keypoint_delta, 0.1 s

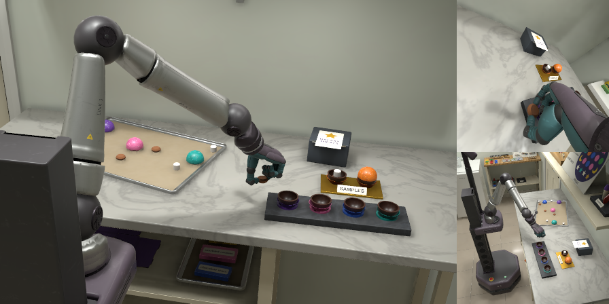R 116 697 1229, -1 100 -1, 81 1 58, 14, tips 17 26 106, 17 66 108, 6 44 69, -10 41 61, -21 40 55. Base. Camera 763, 2 45 90, 100 -4 0

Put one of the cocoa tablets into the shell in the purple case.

R553505475504500504497499499t500501499i500497499m500500501r500499500l501500501 B500500500
